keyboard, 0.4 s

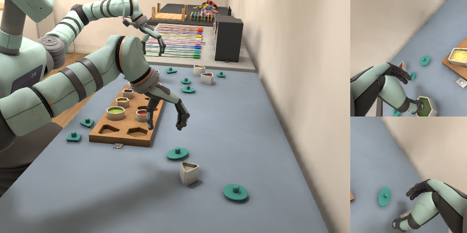R -6 350 700, 0 100 0, 98 1 21, 55, tips 12 5 104, 18 73 105, 4 73 105. L -77 329 1320, 0 100 0, -100 0 5, 51, tips 13 -8 104, 18 -71 105, 4 -71 105. Base. Camera 463, 2 42 91, 100 -5 0

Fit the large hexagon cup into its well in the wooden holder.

R> d15 r4 s16 e15 x1 L> d3 f48 w27 q14 z18 thumb 0 5 0 index 0 -5 0 middle 0 -5 0
